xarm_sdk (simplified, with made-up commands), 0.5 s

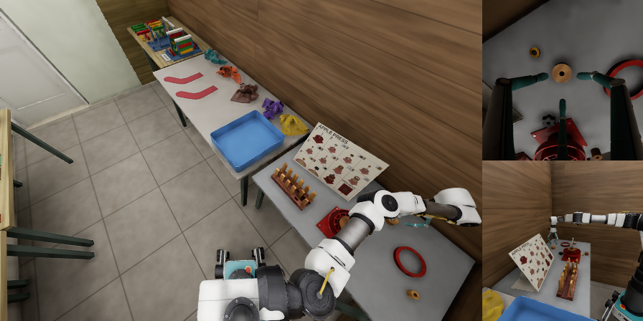R 311 -873 86, -1 1 -100, -93 37 2, 69, tips 0 -41 200, 36 20 200, -36 21 199. Base. Camera 115 -16 1049, 52 -1 -85, -3 -100 -1
arm.set_servo_cartesian([310.5, -873.4, 85.7, 179.1, 0.1, -112.0])
arm.set_gripper_position(337)
arm.move_thumb(0.0, -41.0, 199.5)
arm.move_index(35.6, 20.4, 199.5)
arm.move_middle(-35.8, 20.6, 199.4)
base.move(0.0, 0.0, 0.0)

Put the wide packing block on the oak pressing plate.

arm.set_servo_cartesian([315.3, -886.8, 72.5, 179.8, -0.2, -112.0])
arm.set_gripper_position(338)
arm.move_thumb(0.0, -40.3, 199.8)
arm.move_index(35.2, 20.1, 199.5)
arm.move_middle(-35.5, 20.3, 199.4)
base.move(-0.1, 0.1, 0.0)
